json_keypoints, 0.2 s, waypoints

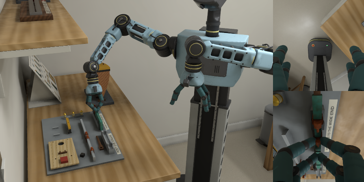R 298 -518 82, 25 24 -94, -70 71 0, 5, tips 18 -11 129, 19 10 129, -19 4 130, -19 -7 130. L 473 31 311, 0 0 -100, 0 -100 0, 112, tips 19 66 131, 19 -66 131, -19 -66 131, -19 66 131. Base. Camera 1477 289 822, -82 -40 -41, -43 90 -1
{"right": {"points": [268.3, -546.5, 194.5, 306.6, -526.5, 81.9, 289.5, -509.0, 81.8], "thumb": [17.9, -11.1, 129.2], "index": [18.6, 9.6, 129.0], "middle": [-18.6, 3.6, 130.5], "ring": [-18.6, -6.5, 130.3]}, "left": {"points": [472.9, 31.5, 430.6, 472.7, -34.5, 310.6, 472.7, 97.2, 310.5], "thumb": [18.6, 66.1, 131.0], "index": [18.6, -66.1, 131.0], "middle": [-18.6, -66.1, 131.0], "ring": [-18.6, 66.1, 131.0]}, "base": [0.0, 0.0, 0.000]}

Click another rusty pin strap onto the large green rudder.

{"right": {"points": [268.7, -548.0, 197.3, 305.5, -525.1, 84.9, 291.3, -510.7, 85.1], "thumb": [19.0, 6.8, 120.3], "index": [18.6, -18.3, 113.0], "middle": [-18.6, -26.4, 109.5], "ring": [-18.6, 22.5, 110.3]}, "left": {"points": [474.0, 28.5, 430.6, 473.9, -37.1, 310.5, 473.9, 94.6, 310.8]}}
